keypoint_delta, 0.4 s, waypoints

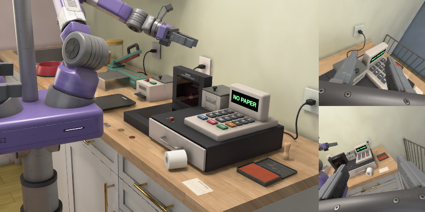R -300 226 812, 89 7 46, 44 18 -88, 94. L 122 264 1474, 89 30 -33, -31 -11 -94, 54. Camera 606, 1 33 95, 100 -2 0

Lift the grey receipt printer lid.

R500500500500501500500501500 L547514462513560578459561568
